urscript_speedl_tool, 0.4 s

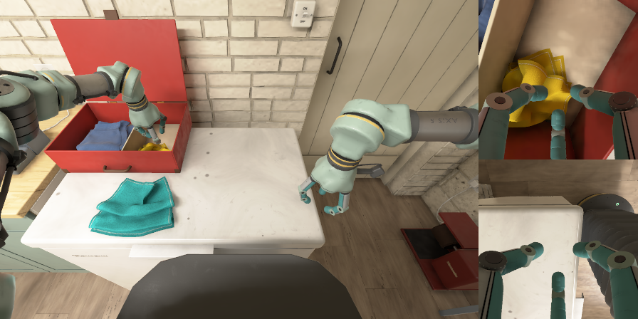R 207 462 275, 0 100 -1, -51 -1 -86, 43, tips 0 -29 147, 25 15 147, -25 15 147. L -304 502 565, 1 98 17, 56 -15 81, 31, tips 0 26 146, 20 -12 145, -19 -11 145. Base. Head 0 48. Camera 600, 0 75 66, 100 0 0

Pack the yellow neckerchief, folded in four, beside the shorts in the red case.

speedl(in_tool([0.000, -0.001, 0.000, 0.00, 0.00, 0.00]), a=5) # right
rq_move(179) # right
set_thumb([0.000, 0.000, 0.000]) # right
set_index([0.000, 0.000, 0.000]) # right
set_middle([0.000, 0.000, 0.000]) # right
speedl(in_tool([-0.020, 0.001, 0.109, 0.12, -0.09, 0.00]), a=5) # left
rq_move(186) # left
set_thumb([0.000, 0.004, 0.002]) # left
set_index([0.009, -0.004, 0.005]) # left
set_middle([-0.012, -0.007, 0.003]) # left
set_base([0.000, 0.000, 0.000])
set_head([0.00, 0.00])
